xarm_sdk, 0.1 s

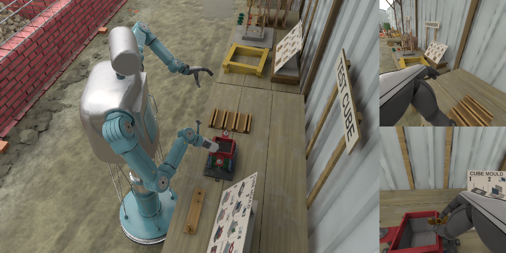R 460 -37 195, 40 46 -79, 76 -66 0, 8, tips 16 29 124, 16 60 125, 7 45 63. L 418 435 275, 63 -44 -64, -58 -82 0, 96, tips 15 26 115, 21 -119 116, 4 -120 117. Base. Camera 329 -1013 1421, -1 68 -73, 100 -1 -2
right.set_servo_cartesian([459.7, -36.8, 194.9, 179.9, -38.1, 49.2])
right.set_gripper_position(73)
right.move_thumb(15.9, 29.4, 124.1)
right.move_index(15.6, 60.0, 125.1)
right.move_middle(6.6, 45.3, 62.6)
left.set_servo_cartesian([417.9, 435.4, 275.0, 180.0, -50.2, -35.3])
left.set_gripper_position(850)
left.move_thumb(15.0, 25.6, 114.9)
left.move_index(21.2, -119.3, 115.8)
left.move_middle(4.4, -119.8, 117.2)
base.move(0.0, 0.0, 0.0)

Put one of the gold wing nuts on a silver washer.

right.set_servo_cartesian([478.4, 9.5, 205.1, 179.9, -38.1, 46.4])
right.set_gripper_position(0)
right.move_thumb(16.8, 35.6, 122.2)
right.move_index(16.6, 54.6, 123.0)
right.move_middle(6.5, 45.3, 62.5)
left.set_servo_cartesian([417.9, 435.4, 275.0, 179.9, -50.2, -35.3])
left.move_thumb(15.5, 26.7, 115.0)
left.move_index(21.2, -119.4, 115.7)
left.move_middle(4.4, -119.6, 117.3)
base.move(0.0, 0.2, 0.0)
